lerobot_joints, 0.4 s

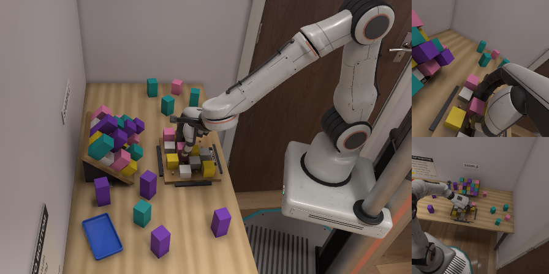R joints -25 9 127 -70 62 118, 537 58 73, 16 2 -99, 34 -94 3, 42, tips 21 34 176, 34 98 178, 9 98 178, -14 60 80, -31 59 73. Torso joints 457. Base. Camera 381 932 892, 8 -75 -66, -97 -20 12
{"j1.pos": -24.6, "j2.pos": 8.9, "j3.pos": 127.1, "j4.pos": -69.7, "j5.pos": 61.7, "j6.pos": 117.9, "grip.pos": 31, "thumb_x.pos": 20.9, "thumb_y.pos": 34.2, "thumb_z.pos": 175.8, "index_x.pos": 34.3, "index_y.pos": 97.7, "index_z.pos": 177.6, "middle_x.pos": 9.0, "middle_y.pos": 98.1, "middle_z.pos": 177.6, "ring_x.pos": -14.2, "ring_y.pos": 60.4, "ring_z.pos": 80.0, "little_x.pos": -31.1, "little_y.pos": 58.9, "little_z.pos": 72.9, "t1.pos": 456.9, "forward.pos": 0.0, "left.pos": 0.0, "turn_left.pos": 0.0}

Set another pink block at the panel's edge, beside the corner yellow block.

{"j1.pos": -23.0, "j2.pos": 5.0, "j3.pos": 125.9, "j4.pos": -68.6, "j5.pos": 64.9, "j6.pos": 112.1, "grip.pos": 34, "thumb_x.pos": 21.0, "thumb_y.pos": 32.6, "thumb_z.pos": 176.8, "index_x.pos": 34.3, "index_y.pos": 100.1, "index_z.pos": 178.5, "middle_x.pos": 9.0, "middle_y.pos": 99.4, "middle_z.pos": 177.6, "ring_x.pos": -14.1, "ring_y.pos": 57.6, "ring_z.pos": 90.1, "little_x.pos": -30.6, "little_y.pos": 55.4, "little_z.pos": 80.1, "t1.pos": 456.9, "forward.pos": -0.1, "left.pos": -0.1, "turn_left.pos": 0.0}
